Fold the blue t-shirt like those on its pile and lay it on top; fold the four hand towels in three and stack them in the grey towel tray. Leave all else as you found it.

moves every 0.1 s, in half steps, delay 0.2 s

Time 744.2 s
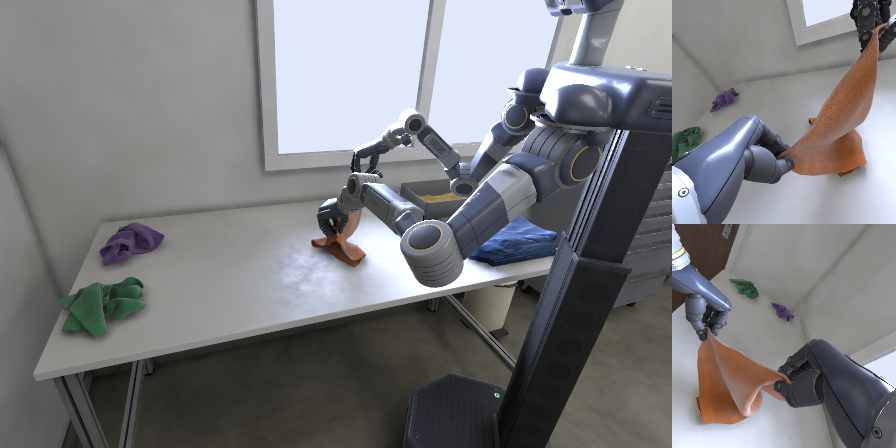C527 R522603532483599499401483499000t517542623i522554626m503548625r487547621l472549609e615607547 L504625489510596524580507441000t516461625i522449626m504451626r487453622l472451610e543581384

R515544464500502494500e520514476 L527474446482496516500e509484468
R517544460500502494500e520514474 L529474448482496516500e506482472
R519542462502502494500e518516472 L529484452484496512500e510486474
R519538462502500494500 L529494456488498508500e514494474
R525534466500500494500 L531500461492500502500e518498474
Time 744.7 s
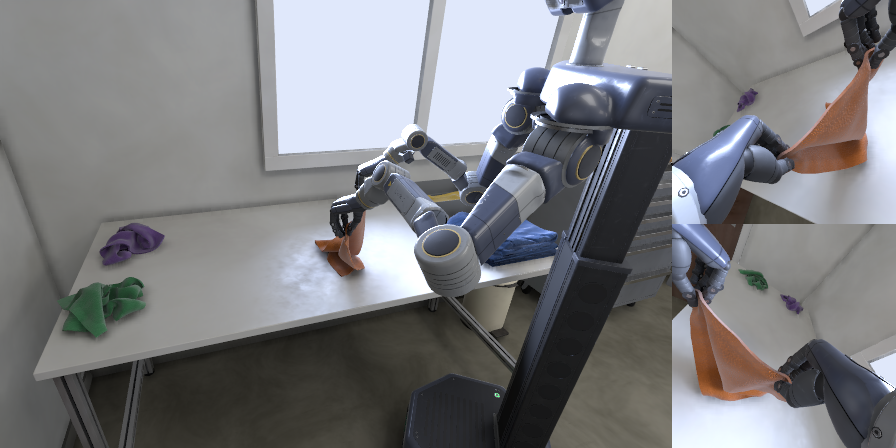C527 R527616523489599500401489501000t517542623i522554626m503548625r487547621l472549609e621612540 L511618474494599509581510443000t516461625i522449626m504451626r487453622l472451610e547578375

R534532469500500494500 L537508465496500496500e522500474
R542530473500500496500 L544514469496500494500
R550530475500500496500 L550518473496500496500
R558530479500500494500 L558526477496500496500
R562526483500500494500 L560532481496500494500
